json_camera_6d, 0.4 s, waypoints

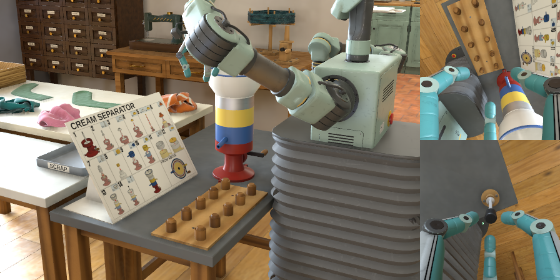R 406 -120 2067, 0 95 32, 99 -4 12, 38, tips 0 -27 147, 23 13 147, -23 14 147. L -19 -179 1466, 1 95 31, -96 -9 28, 67, tips 0 42 146, 36 -21 146, -36 -21 147. Base. Camera 675, 0 -95 -32
{"right": {"position": [0.406, -0.120, 2.067], "rotation": [-0.129, -0.313, 0.941, 0.992, -0.045, 0.121], "gripper": 0.038, "thumb": [0.000, -0.027, 0.147], "index": [0.023, 0.013, 0.147], "middle": [-0.023, 0.014, 0.147]}, "left": {"position": [-0.019, -0.179, 1.466], "rotation": [-0.295, 0.302, -0.907, -0.956, -0.086, 0.282], "gripper": 0.067, "thumb": [0.000, 0.042, 0.146], "index": [0.036, -0.021, 0.146], "middle": [-0.036, -0.021, 0.147]}, "base": [0.000, 0.000, 0.000]}

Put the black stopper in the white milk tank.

{"right": {"position": [0.406, -0.095, 2.075], "rotation": [-0.130, -0.313, 0.941, 0.992, -0.045, 0.122], "gripper": 0.038, "thumb": [0.000, -0.028, 0.147], "index": [0.023, 0.014, 0.147], "middle": [-0.023, 0.014, 0.147]}, "left": {"position": [-0.019, -0.179, 1.466], "rotation": [-0.295, 0.303, -0.906, -0.956, -0.086, 0.282], "gripper": 0.068, "thumb": [0.000, 0.042, 0.146], "index": [0.036, -0.020, 0.146], "middle": [-0.037, -0.021, 0.147]}, "base": [0.000, 0.000, 0.000]}
